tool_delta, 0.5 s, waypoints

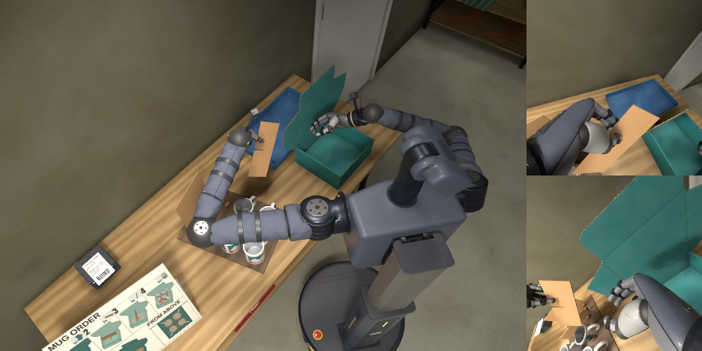R 140 1136 931, -81 36 -46, -32 38 87, 24, tips 15 27 124, 24 66 125, 6 66 125, -10 40 66, -22 40 59. L -74 1104 877, 59 77 24, 64 -26 -72, 0, tips 15 -40 124, 23 -54 125, 7 -53 125, -10 -43 56, -22 -42 51. Base. Camera 1451, -5 84 54, 100 6 0

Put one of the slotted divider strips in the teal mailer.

R500500500500500500501t500500500i500500500m500500500r500500500l501500499 L577533521474534506500t502484493i498507497m499509495r500500500l501500500 B500500500
